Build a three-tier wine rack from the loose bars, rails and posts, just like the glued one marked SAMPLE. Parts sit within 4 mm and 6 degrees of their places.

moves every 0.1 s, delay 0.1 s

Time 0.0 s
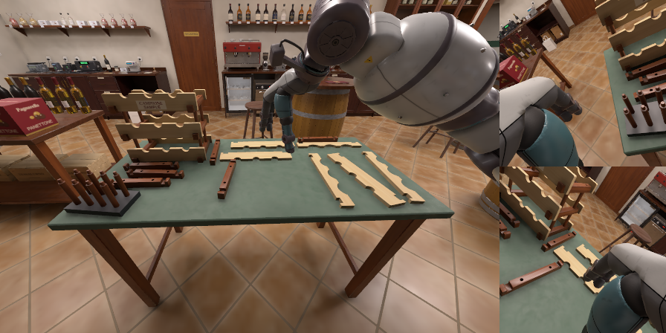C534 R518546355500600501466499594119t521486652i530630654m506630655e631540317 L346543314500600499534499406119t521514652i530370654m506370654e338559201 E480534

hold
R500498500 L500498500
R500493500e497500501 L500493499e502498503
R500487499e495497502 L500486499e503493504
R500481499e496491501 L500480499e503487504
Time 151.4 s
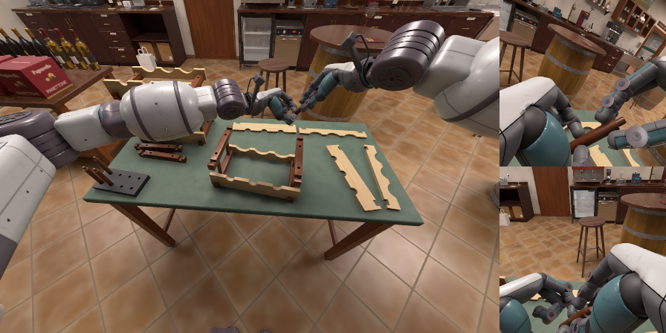C550 R546569373450585517525496597012t521540653i530570655m505574655e655538265 L540585374582553481477500403003t524460633i527429635m509445581e382561317 E505550

Rt500505500i500496500m500494500
Rt500501500m500499500
Rt500506498i500495498m501498498
Rt501511497i500493497m501497498 Li500502500
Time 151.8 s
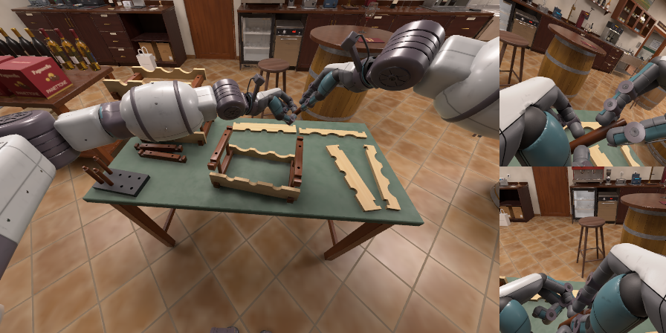C550 R546569373450585517525496597006t521542654i530565655m506571655e655538265 L540585374582553481477500403003t524460633i527429635m509445581e382561317 E505550

Lt500499500i500501500
Rt501511497i499495498m500495498 L499500500t500501500i500499500
Rm500494498
Lt500501500
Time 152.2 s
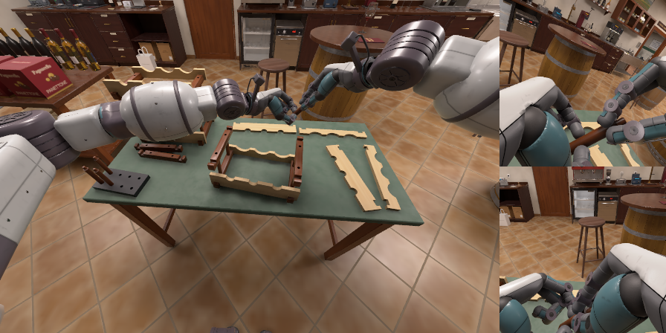C550 R546569373450585517525496597002t522544653i530563654m506571655e655538265 L540585374582553481477500403005t524461633i527428636m509445581e381561317 E505550

Ri500495499 Lt500501500i500499500
Rm501493497 L499499500t500504500i500497500
Rt501511497i500494498 L494496501t500507500i499491499m500501503
Rt501512497 L488492503t500509500i498488500m500501507
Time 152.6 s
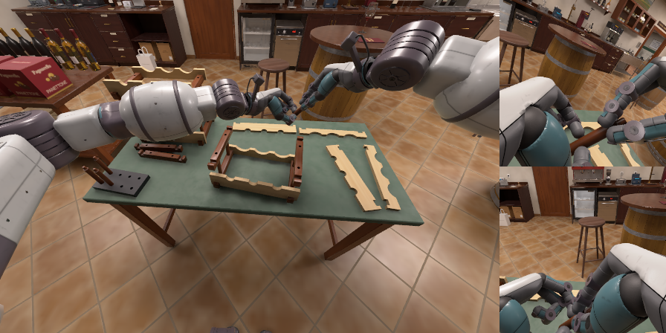C550 R546569373450585517525496597002t522544653i530562654m506571655e655538265 L539584374582553481477500403008t524464633i527426635m509445581e381560316 E505550

Rt501513496m500492497 L482488504t500506500m500501509
L478485505t500502500m500500507e484481493
Re500496500 L479487505t500499500m500499504e485482493
Ri499495498m501492496 L485490503m500499502e489487494
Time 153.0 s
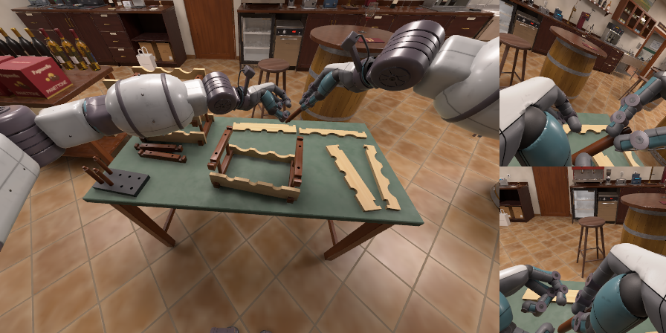C550 R546569373450585517525495597001t522545653i530562654m505571655e655537265 L530578377583553481477500403020t524470633i525415635m509446591e375554313 E505550

L492495501m500500502
hold
hold
hold
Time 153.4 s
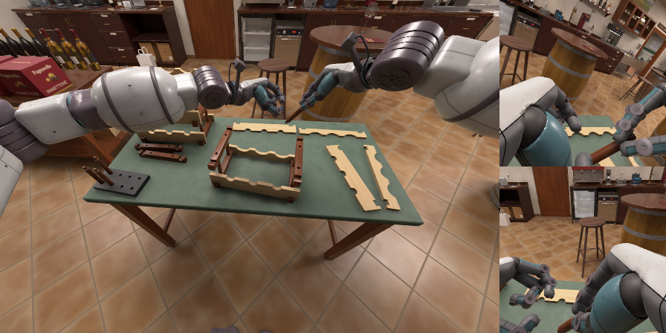C550 R546570373450585517525496597001t522545653i530562654m505571655e655537265 L528577377583553481477500403019t524469633i525415635m509446593e373553313 E505550

Rm501491496
Lt500503505i499495507m500500505
Rt500512496 Lt500514515i500481516m499496524
Lt502531519i501466518m497471550
Lt500534514i503467510m497434553
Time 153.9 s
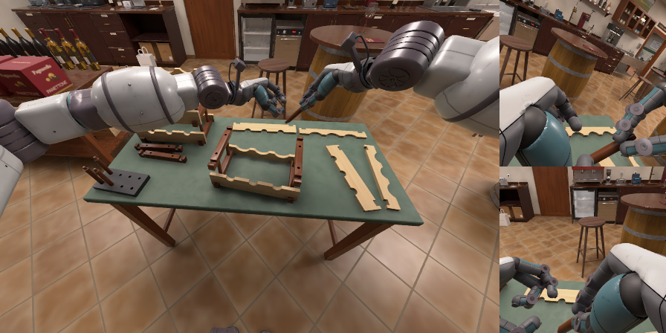C550 R546569373450585517525496597001t522545653i530562654m505571655e655537265 L528577377582553481477500403035t524478644i524401649m508445610e373553313 E505550

Lt499529504i505477501m499437534
Lt496515499m500459510
Lt497507498m500480500
Li501499500
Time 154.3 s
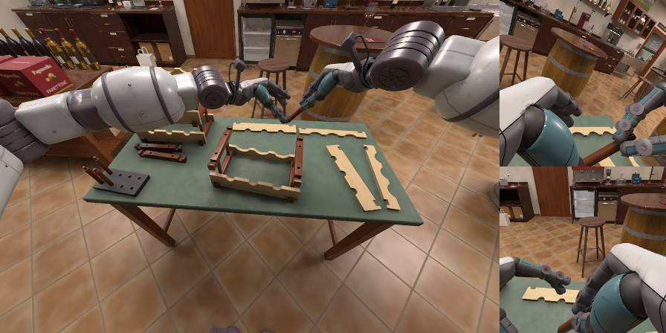C550 R546569373450585517525496597001t522545653i530562654m505571655e655537265 L528577377582553481477500403117t523512652i529371654m506378655e373553313 E505550

hold
hold
R500503499499500497500 L495491500501501501500
R500506498498500493500 L488483499502501503500
